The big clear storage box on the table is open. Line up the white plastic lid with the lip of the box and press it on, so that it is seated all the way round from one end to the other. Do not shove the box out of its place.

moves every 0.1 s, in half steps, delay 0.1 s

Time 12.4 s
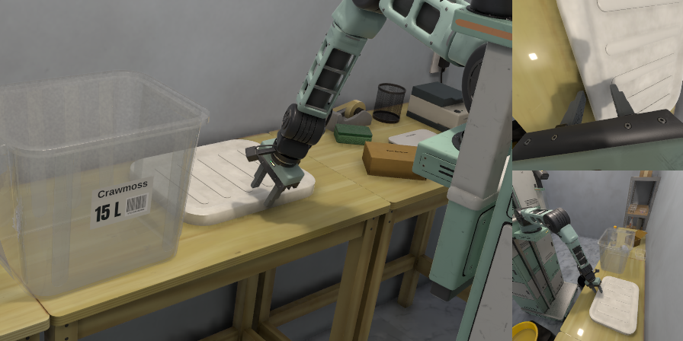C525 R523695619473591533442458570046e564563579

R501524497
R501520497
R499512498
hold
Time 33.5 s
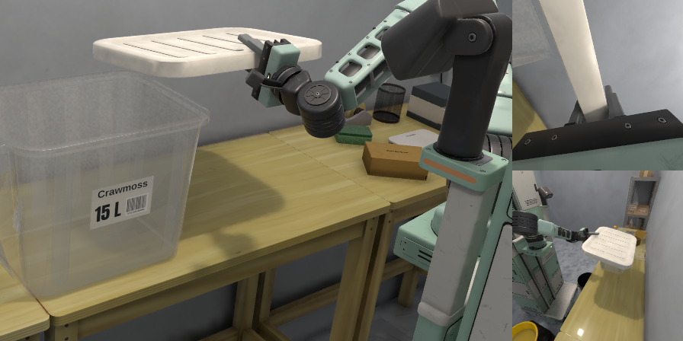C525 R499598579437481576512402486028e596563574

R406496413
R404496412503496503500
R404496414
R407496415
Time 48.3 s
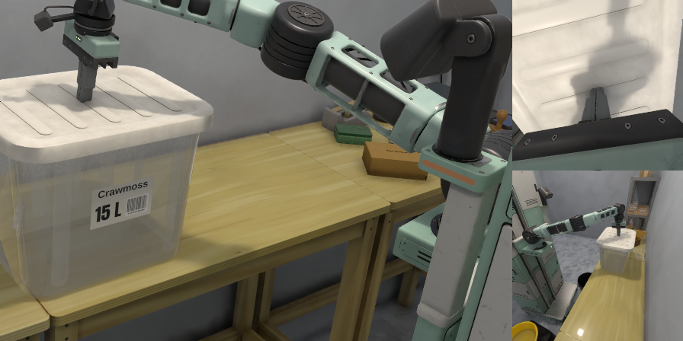C525 R435624556489599505436489576000e525583544

R501500497
R501498497
R501488497500500500509
R505470496
R517444489500500500540
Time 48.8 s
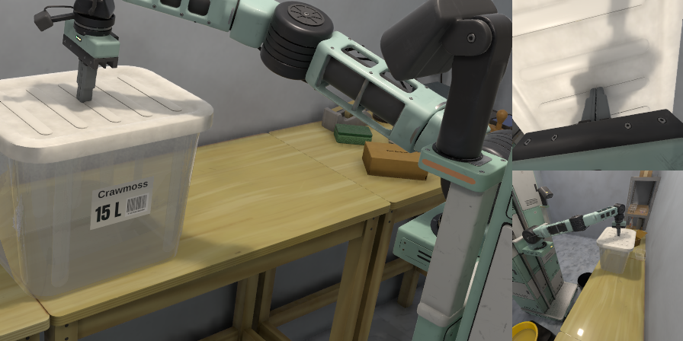C525 R435624556489599505436489576000e524583544

R538422482500500500540
R563416475500500500540
R589428465500500500540
R604446459500500500540
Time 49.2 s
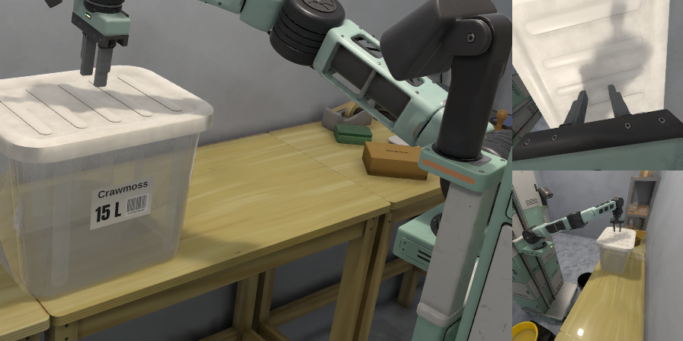C525 R441611554489599505436489576040e530575547

R606456457500500500537
R591464462500500500530
R570472470
R542484480497500499500
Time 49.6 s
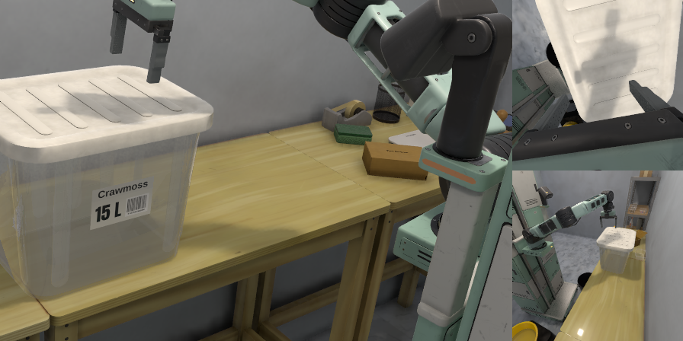C525 R460602546489599506436488576110e548565558

R522492490
hold
hold
hold
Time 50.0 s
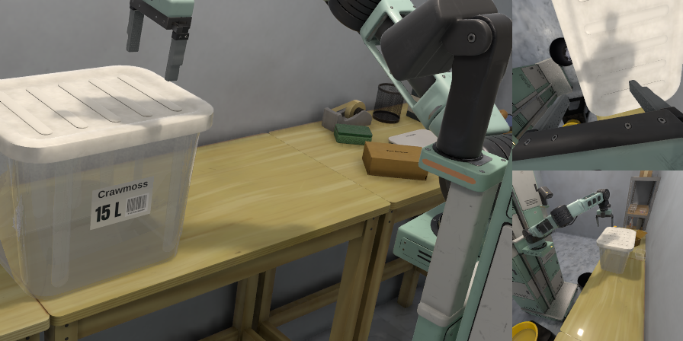C525 R465600544489599505436489576110e552563560

hold
hold
hold
R499500496
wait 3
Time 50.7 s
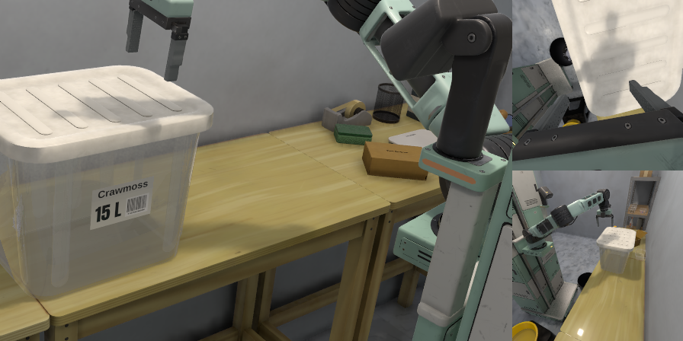C525 R465601544489599505436489576110e552563559

hold
hold
hold
hold
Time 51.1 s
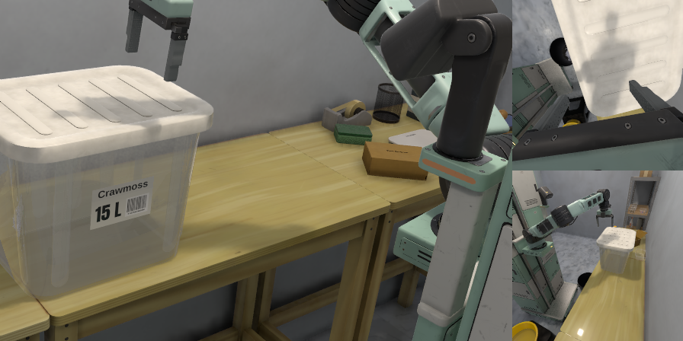C525 R465601544489599505436489576110e552563559

hold
hold
hold
hold
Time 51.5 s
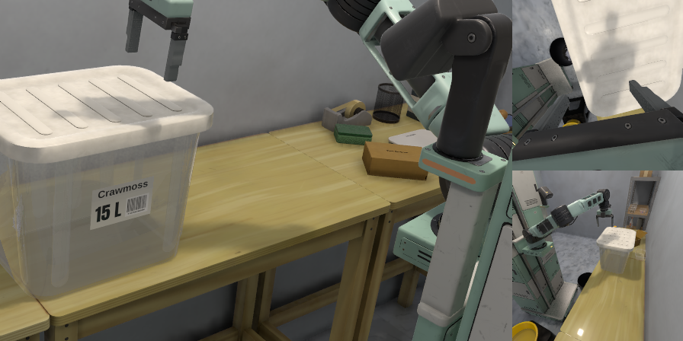C525 R465601544489599505436489576110e552563559

done
